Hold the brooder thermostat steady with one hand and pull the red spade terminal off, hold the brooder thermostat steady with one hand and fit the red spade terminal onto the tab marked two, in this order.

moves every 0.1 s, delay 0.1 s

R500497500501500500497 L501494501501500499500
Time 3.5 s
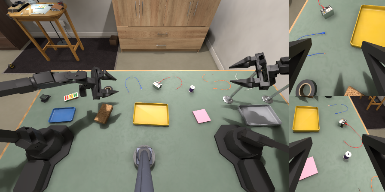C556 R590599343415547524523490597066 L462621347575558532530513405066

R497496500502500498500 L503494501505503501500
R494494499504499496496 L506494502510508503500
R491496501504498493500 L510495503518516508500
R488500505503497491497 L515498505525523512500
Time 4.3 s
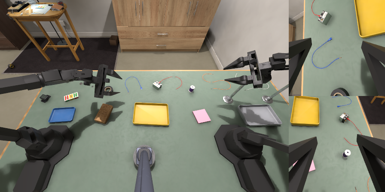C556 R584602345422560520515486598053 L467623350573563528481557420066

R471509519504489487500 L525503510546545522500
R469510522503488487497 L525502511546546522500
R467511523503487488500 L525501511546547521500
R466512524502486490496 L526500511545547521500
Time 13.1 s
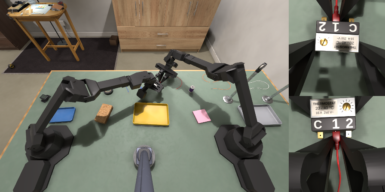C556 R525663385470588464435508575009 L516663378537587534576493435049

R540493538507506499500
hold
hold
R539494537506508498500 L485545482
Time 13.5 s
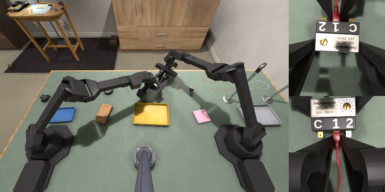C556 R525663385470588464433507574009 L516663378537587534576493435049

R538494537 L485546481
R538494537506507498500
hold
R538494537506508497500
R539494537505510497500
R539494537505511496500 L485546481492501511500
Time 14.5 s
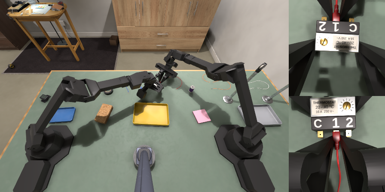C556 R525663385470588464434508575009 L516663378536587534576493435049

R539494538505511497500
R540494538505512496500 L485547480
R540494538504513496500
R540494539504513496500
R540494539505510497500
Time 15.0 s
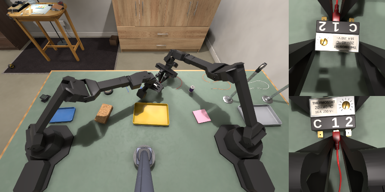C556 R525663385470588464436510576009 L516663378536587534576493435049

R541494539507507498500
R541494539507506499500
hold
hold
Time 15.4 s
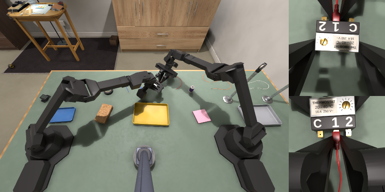C556 R525663385470588464435509575009 L516663378536587534576493435049

R541494539507507498500
R542494540507506498500
R542494540507504499500
hold
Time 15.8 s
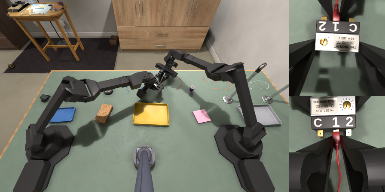C556 R525663385470589464433507573009 L516663378536587534576493435049

R542494539506508497500
R542494539505512496500
R542494539505513496500
R542494539
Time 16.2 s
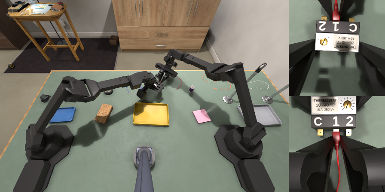C556 R526663385471589464433508574009 L516663378536587534576494435049

hold
R542494539505511497500
hold
hold
R542494539505512496500
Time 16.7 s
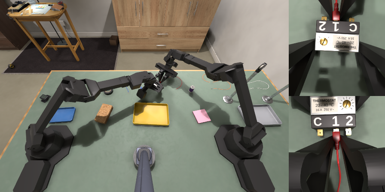C556 R526663385471589464434508574009 L516663378536587534576494435049

R542494540505514495500
R542494540504515495500
R542494540504514495500
R541494539506510497500
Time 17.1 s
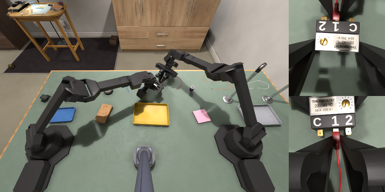C556 R528663387471589465438510578009 L516663378536587534576494435049

R519494520505501501500
R501493507504496503500
hold
hold
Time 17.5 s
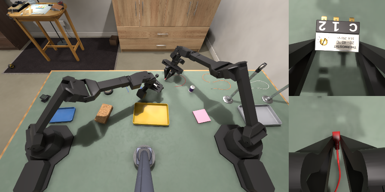C556 R536663394471591470441509581009 L516663378536587534576494435049

R490492501500496504500 L490532489495500507500
R481492497498492506500 L493519496497499504500
R473492494 L494516498498499503500
R470492491499495504500
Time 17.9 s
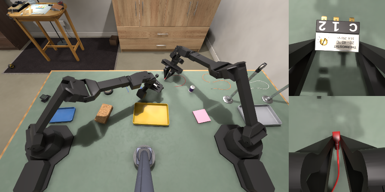C556 R535663394470590468439508579009 L516663378536587534576494435049

R473492492
R479490494
R484482496503500503500
R487474497504500503500
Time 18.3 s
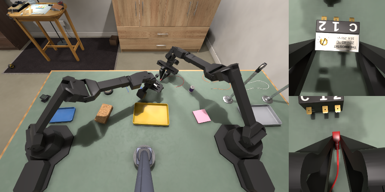C556 R527663392470589465436508576009 L516663378536587534576494435049

R488473498
R490472499
R492472500505500504500
hold
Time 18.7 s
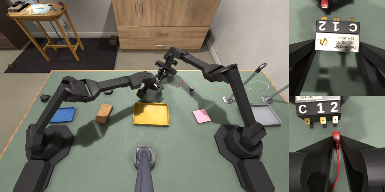C556 R525663390470589465436508576009 L516663378536587534576494436049

hold
hold
R493473503505499503500
R492474502505498503500
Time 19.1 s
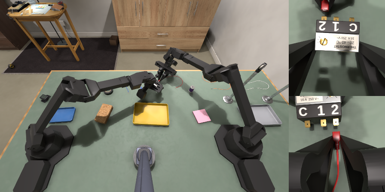C556 R525663390470589465436508576009 L516663378536587534576494436049

R492473501
R492472501505499503500
R492472501
R492472501
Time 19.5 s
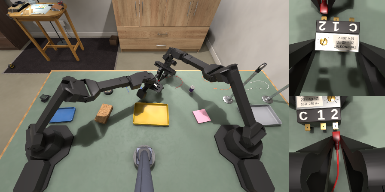C556 R524662389470589465435508575009 L516663378536587534576494436049

R490473499 L494515499
R489473498504499504500 L494514500
R485473495503498505500 L495513501499500502500
R482472492 L495512502
hold
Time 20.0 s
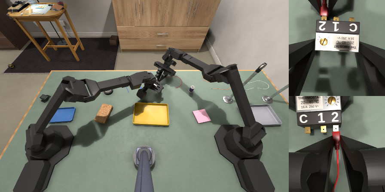C556 R524663388471589465435508575009 L516663378536587534576494436049

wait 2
R477473486504490508500 L496507506500499500500
R472474480505485509500 L497502511501499499500
R468474476501494506500 L498499513502499498500
R465473472497505501500 L497498515
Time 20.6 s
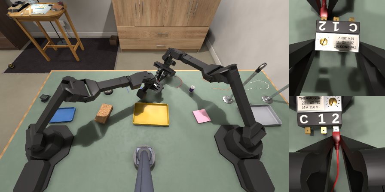C556 R523663388471589465432506573009 L516663378536587534576494436049

R464473471499497505500 L497497515
R463473471504483510500 L497497515
R463473471502488508500
R463473471498501503500
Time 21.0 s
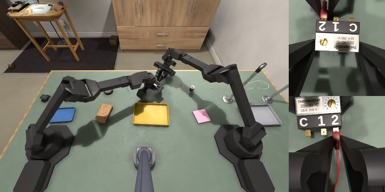C556 R523663388471589465434508574009 L516663378536587534576493436049

R463473470499496505500
R462473470504483510500
R462473470503486509500
R461473469499497504500
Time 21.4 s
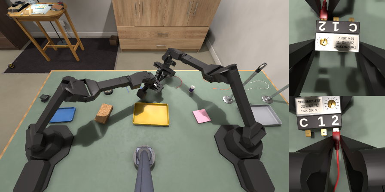C556 R523663388471589465434508574009 L516663378536587534576493436049

R461473469499497504500
R461473469502489508500
R461473468502487509500
R461473468501491507500
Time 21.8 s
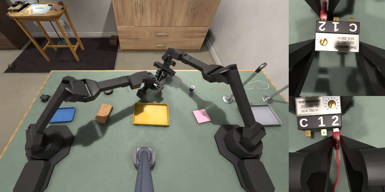C556 R523663388471589465433507574009 L516663378536587534576493436049

hold
hold
R461473469498500503500 L497497515503499498500
R462473469497503502500 L497496516
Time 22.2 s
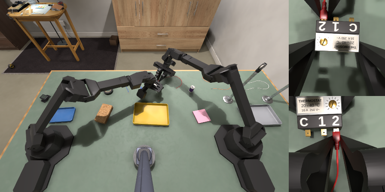C556 R523663388471589465433507574009 L516663378536587534576493436049

R462473469501491507500
R462473469506477512500
R461473469503484510500
R461473468498498504500
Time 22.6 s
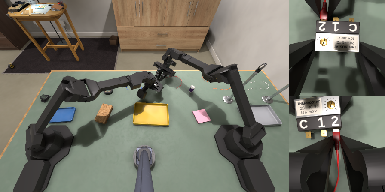C556 R523663388470589465432506573009 L516663378537587534577493436049

R461473468498498504500
R461473468501488508500 L497496515
R461473468502485509500
R460473468501489507500
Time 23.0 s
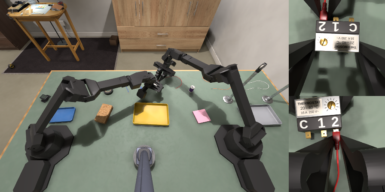C556 R523663388470589465433507574009 L516663378537587534577493436049

R461473468500494506500
hold
R460473468500493506500
hold
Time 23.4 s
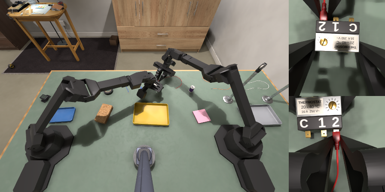C556 R523663388470589466433507574009 L516663378537587534577492436049

hold
R460473467499495505500 L497495515
R460473467498497505500 L497495516
R459473467500490507500
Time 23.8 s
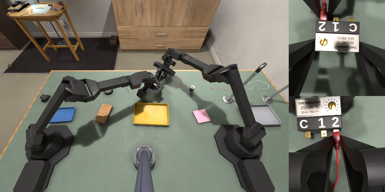C556 R523663388470589466435508576009 L516663378537587534577492436049

R459473467503483510500
R459473466503483510500
R459473466501489508500
R459473466499493506500
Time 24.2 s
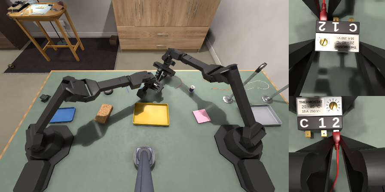C556 R523663388470589466431505573009 L516663378537587534576492436049

hold
hold
R459473466498496505500
R459473466498499504500
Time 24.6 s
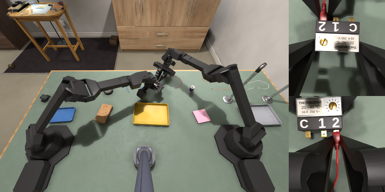C556 R523663388470589466433506574009 L516663379537587534577492436049

R459473466500492506500
R459473466503483510500
R458473466503484510500
R459473466501489508500
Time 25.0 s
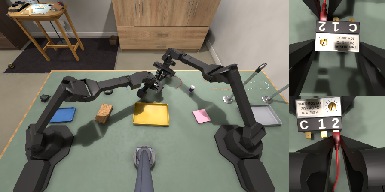C556 R523663388470589466432506574009 L516663379537587534576492436049

R459473465499493506500
hold
R459473465499493506500
hold
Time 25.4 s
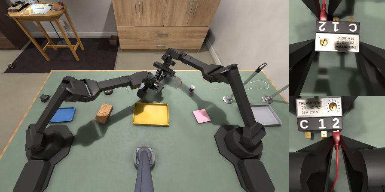C556 R523663388470589466433506574009 L516663379537587534577492436049

hold
R459473466498496505500
R459473466498498504500
R459473466500491507500
